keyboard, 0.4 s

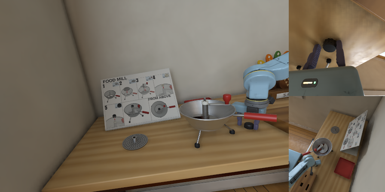R 390 325 471, -1 100 1, 59 1 -81, 44. Camera 338, -4 26 96, 99 17 0

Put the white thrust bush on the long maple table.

> d2 r25 s3 e1 x8
